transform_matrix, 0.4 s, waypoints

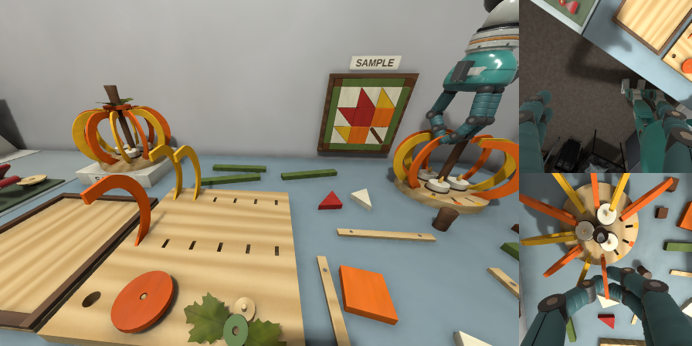R 346 -547 128, -4 6 -100, -96 29 5, 0, tips 0 -9 145, 12 7 147, -12 9 146. L 299 371 316, 0 0 -100, 0 -100 0, 126, tips 0 75 145, 12 -74 147, -12 -74 147. Base. Head -25 29. Camera 190 -39 235, 79 -37 -48, -43 -90 0
right matrix: -0.291 -0.956 -0.035 0.346 -0.955 0.288 0.063 -0.547 -0.050 0.052 -0.997 0.128; gripper: 0.000; thumb: 0.000 -0.009 0.145; index: 0.012 0.007 0.147; middle: -0.012 0.009 0.146
left matrix: 1.000 0.003 0.004 0.299 0.003 -1.000 -0.002 0.371 0.004 0.002 -1.000 0.316; gripper: 0.126; thumb: 0.000 0.075 0.145; index: 0.012 -0.074 0.147; middle: -0.012 -0.074 0.147
base: 0.000 0.000 0.000
head: -0.441 0.499

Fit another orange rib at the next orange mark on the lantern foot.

right matrix: -0.291 -0.956 -0.036 0.345 -0.955 0.289 0.063 -0.547 -0.050 0.052 -0.997 0.124; thumb: 0.000 0.003 0.140; index: 0.012 -0.003 0.142; middle: -0.012 -0.001 0.143
